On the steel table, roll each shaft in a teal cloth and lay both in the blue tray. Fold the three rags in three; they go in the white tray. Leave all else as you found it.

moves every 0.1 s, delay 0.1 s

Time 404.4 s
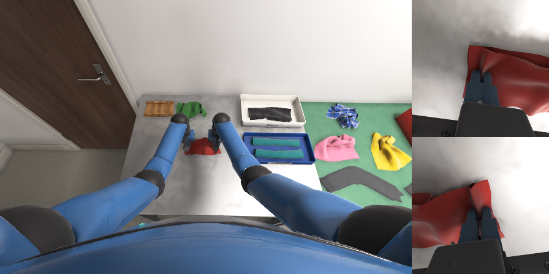C561 R512723362493600500600507501008e539641290 L475723362507600500600493501002e455643287 E500560

R502491499500500501500 L497491499500500499500
R502491500 L498491499
R502492500500499501500 L499493499500500499500
L499496500
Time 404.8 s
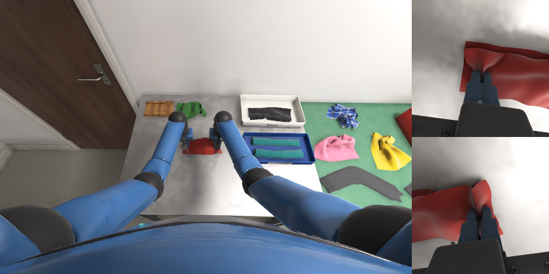C560 R513720362492600500600508501008e540642289 L474720362508600500600492501002e454644286 E500560

hold
R500500500
hold
hold
R500502499 L500502500500500501500
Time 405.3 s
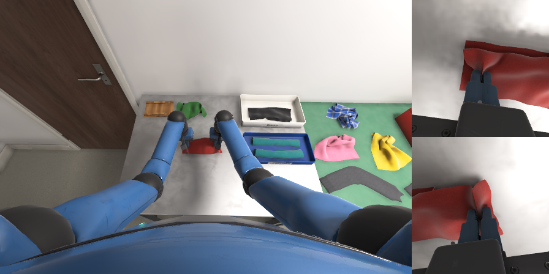C560 R513719362492600499600508501008e541642288 L474719362509600500600491501002e454644285 E500560

R500505500 L499505500
R500507500 L498507500500500502500
R500508500 L498508500500500503515
R500507500 L499507500500500503505
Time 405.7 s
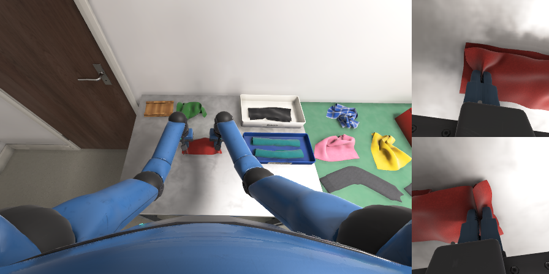C560 R513722362492600499600508501008e541642289 L473722362506600500600494501002e454643286 E500560

R500505500 L498505500500500502509
L498503500501500502500
R500501500 L498502499500500502503
L497501499500500502500
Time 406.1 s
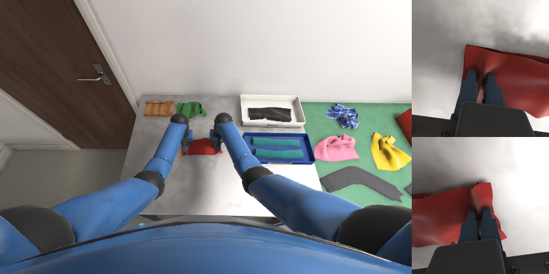C560 R513724362492600499600508501008e540641290 L472724362503600500600497501013e455643287 E500560

L497501500500500502508
L497501500
R500501499 L497500500500500501509
L496500500
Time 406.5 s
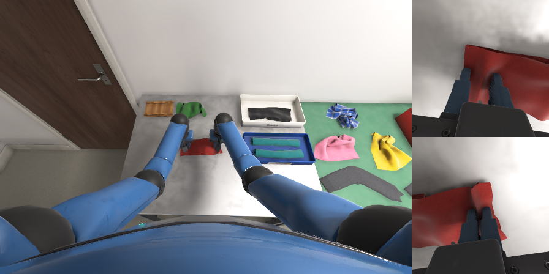C560 R513724362492600499600508501008e540641290 L471724362500600500600500501028e455643287 E500560

L496500500500500500509
L495500500
L494500500500500500509
L494500500
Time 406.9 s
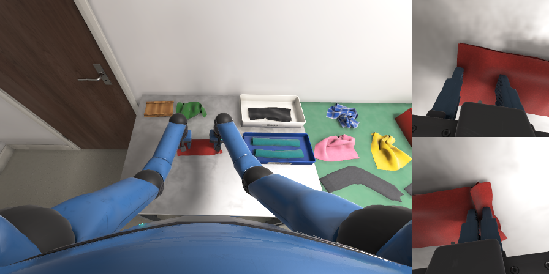C560 R513724362492600499600508501008e540641290 L469724362500600500600500501046e454643287 E500560

L495500500
L495500499
L495500499
L497500500
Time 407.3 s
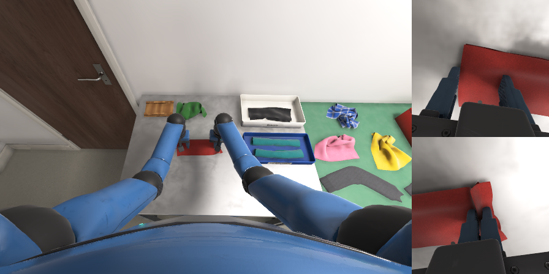C560 R513724362492600499600508501008e540641290 L467724362500600500600500501055e453643286 E500560

L499499500
L500498500
L500497500
L500495500
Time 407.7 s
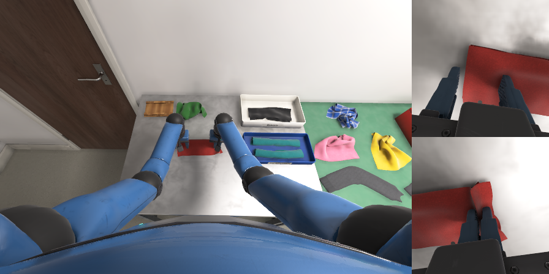C560 R513724362492600499600508501008e540641290 L466724362500600500600500501055e453643286 E500560

L500495499
L501497499
L501499500
L500499501
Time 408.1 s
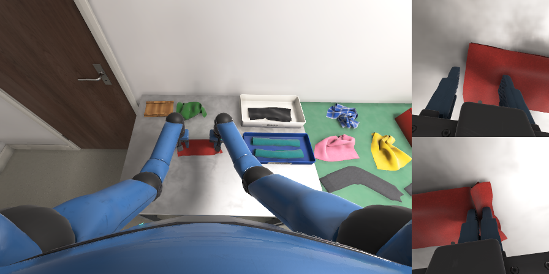C560 R513724362492600499600508501008e540641290 L466722362500600500600500501055e453644286 E500560

hold
hold
L504500500
L507500499
L509500499
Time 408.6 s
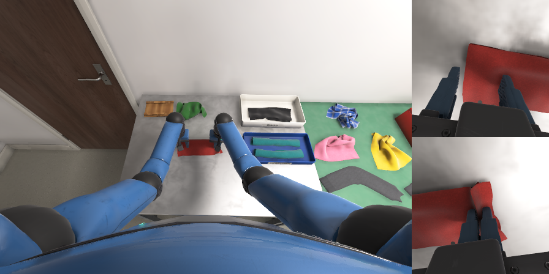C560 R513724362492600499600508501008e540641290 L467722362500600500600500501055e453644286 E500560

L510500500
L508500500500500501500
L506500500
L503502500
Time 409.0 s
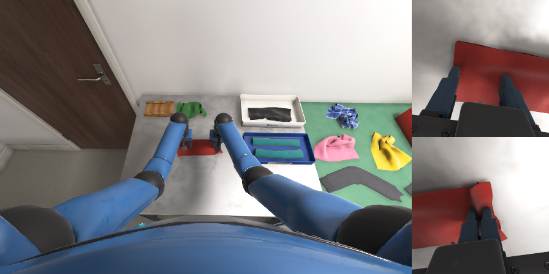C560 R513724362492600499600508501008e540641290 L470722362500600500600500501055e455643286 E500560

L501503500
L500504500
L500505500
L500504500
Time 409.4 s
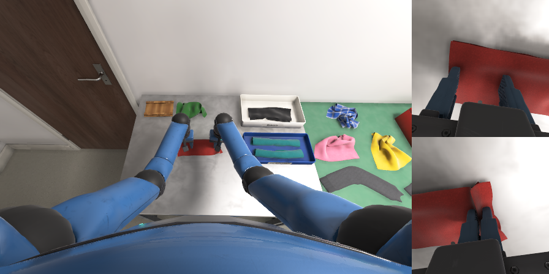C560 R513724362492600499600508501008e540641290 L472724362499600500600501501055e456643287 E500560

L500503500
hold
hold
R500500501 L499503500
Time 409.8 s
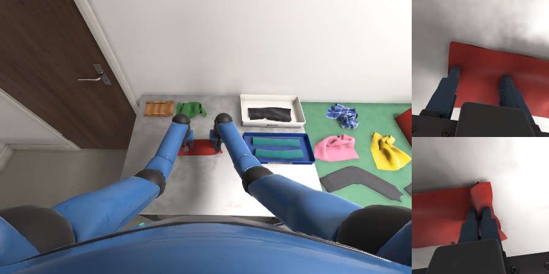C560 R513724362492600500600508501008e540641290 L472725362499600500600501501055e456642288 E500560

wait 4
L500503499500500500492
L501503499
L502503499500500499490
L502503499
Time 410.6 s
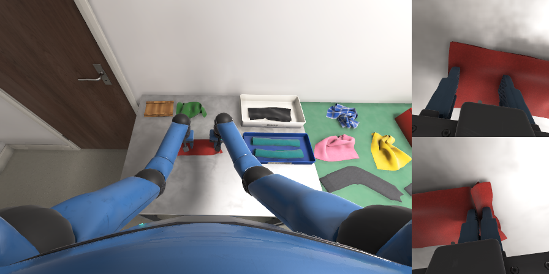C560 R513724363492600500600508501008e540641290 L472725362499600500600501501053e456642288 E500560

L502503499500500500493
L503503499
L503503499499500500496
L503503499
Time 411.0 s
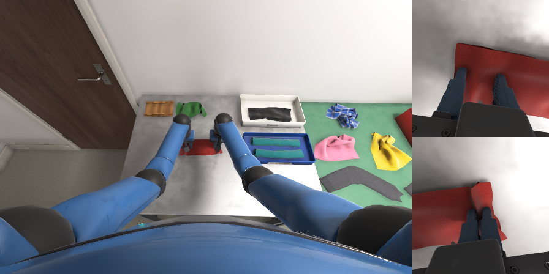C560 R513724363492600500600508501008e540641290 L473725362499600500600501501039e456642288 E500560

L503503499
L503503499500500499500
L503503499
hold
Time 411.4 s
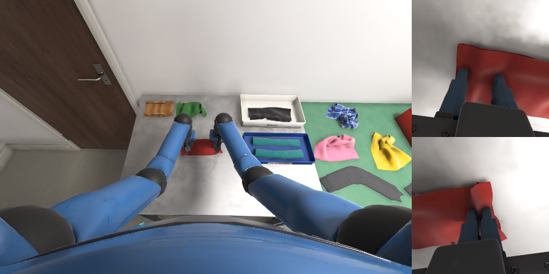C560 R513724362492600499600508501008e540641290 L474725362499600500600501501035e457642288 E500560

L501503499500500500504
hold
hold
hold
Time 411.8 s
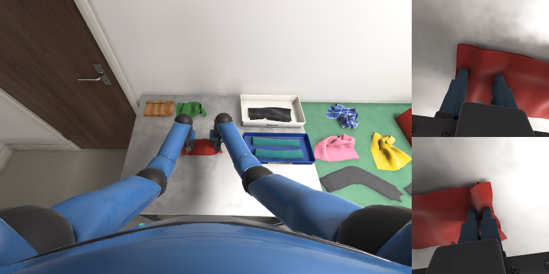C560 R513724362492600500600508501008e540641290 L474725363498600500600502501035e457642289 E500560

hold
L500503498499501499496
hold
L500503499500500500500
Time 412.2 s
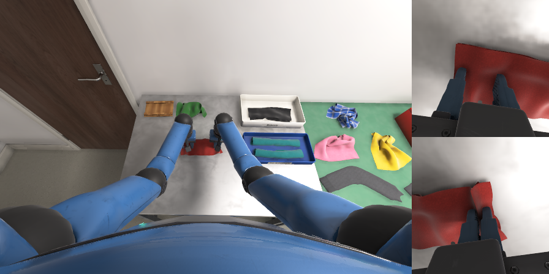C560 R513724362492600500600508501008e540641290 L474725363499600500600501501039e457642289 E500560

hold
hold
L500503498500500499495
hold
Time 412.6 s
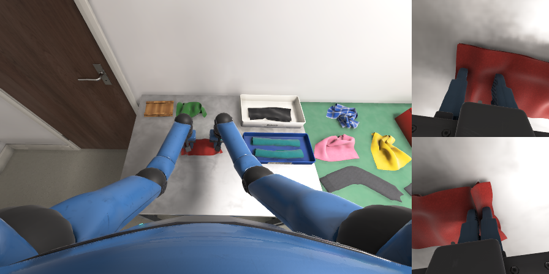C560 R513724362492600500600508501008e540641290 L474725363499600500600501501036e457642289 E500560

L500503499499500500500
hold
L500503498500500500495
L501503498
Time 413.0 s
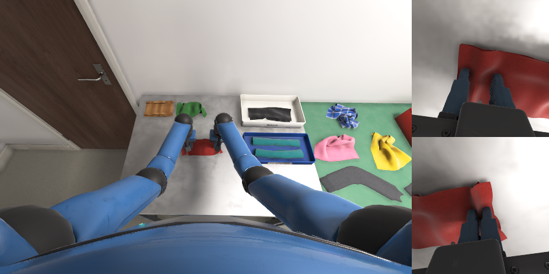C560 R513724362492600500600508501008e540641290 L474724363499600500600501501031e457642289 E500560

L502503499500500499495
L502503499
L502503499499500500496
L503503499
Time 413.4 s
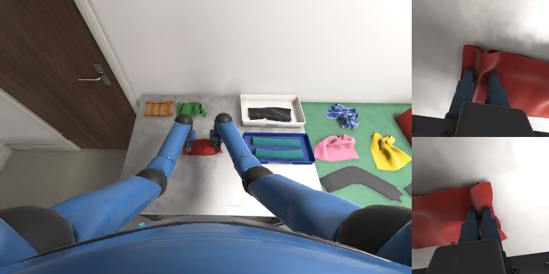C560 R513724362492600500600508501008e540641290 L475724363499600501600501501021e457642288 E500560

L503503499500500500494
L502503498
L502504498500500500494
L502504498
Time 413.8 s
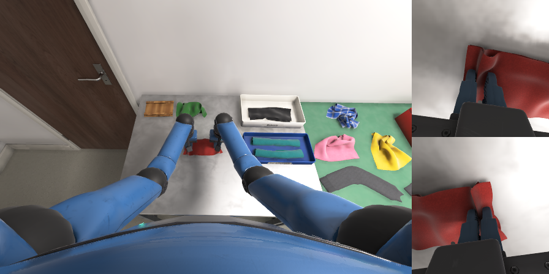C560 R513724362492600500600508501008e540641290 L476724363499600500600501501015e457642289 E500560

L502504498499500500500
L502504498
L502504499499500500494
L503504499
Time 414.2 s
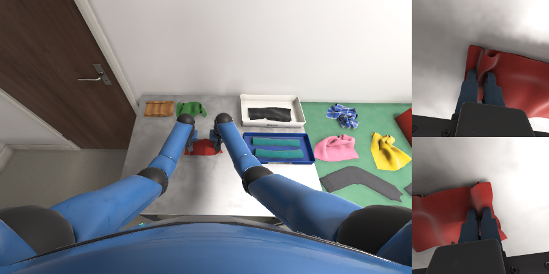C560 R513724363492600500600508501008e540641290 L477724363499600500600501501012e458642289 E500560

hold
L502504498
L502504498
hold
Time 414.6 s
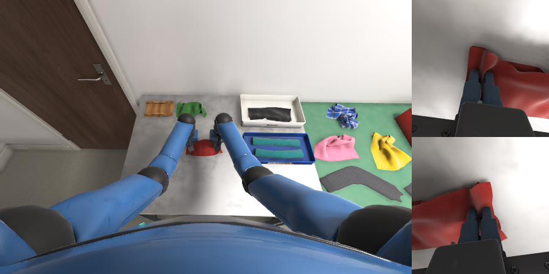C560 R513724362492600500600508501008e540641290 L478724363499600500600501501007e458641290 E500560

hold
hold
R500499500 L500502498500500499500
R501498500501501500500 L499501498
R501498500 L498499499500500499500
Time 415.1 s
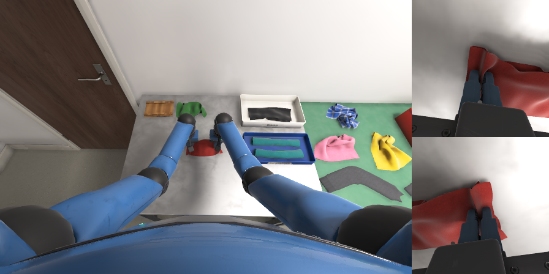C560 R513723362492600500600508501008e540641290 L478724362500600500600500501007e458641289 E500560

R500497500 L498496499500500498500
R500495501501500500500 L498494499500500498500
R500495500 L498493499500500498500
R501494500501500500500 L498491500
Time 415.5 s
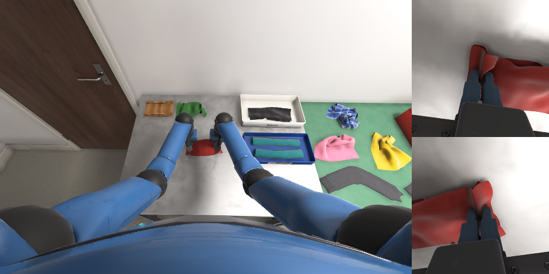C560 R513722362492600501600508501008e541642288 L477723362502600500600498501007e457642287 E500560

R501491502502500500500 L498490502501500498500
R501488503503500500500 L498488503503500498500
R500487503503500500500 L499487503504500498500
R500488503502500500500 L499488503504500498500
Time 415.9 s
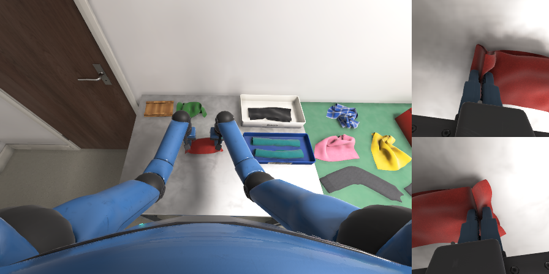C561 R514717363492600505600508501008e541643286 L476717363505600503600495501007e455644285 E500560

R500490502501500500500 L499491503
R500494501501500500500 L499495501501500499500
hold
hold
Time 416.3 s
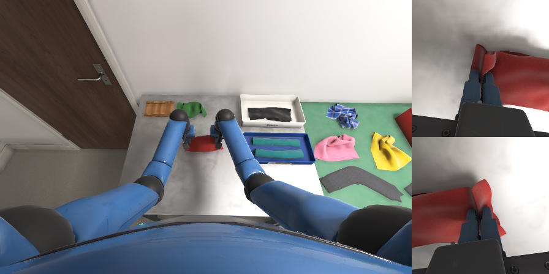C560 R514714364492599507600508501008e542644285 L476714364507600507600493500007e455645283 E500560

hold
L500500500
R500498501 L500499501
R502492507502500500500 L502492508502500500500
R503484515503500500500 L503484515503500500500
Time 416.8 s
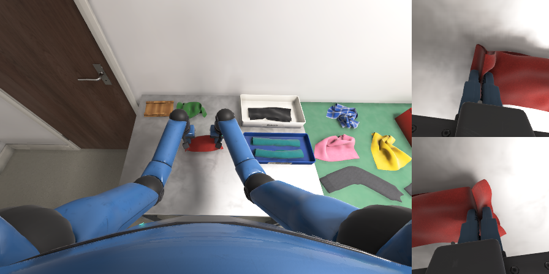C560 R514713365492599507600508501008e542644285 L476714365507599507600493500007e455645283 E500560

R505479520504501500500 L505478521504500500500
R506476524505501500500 L506476524505500501500
R506477525505500500500 L507477525506500501500
R507480526505500500500 L508480526506500500500
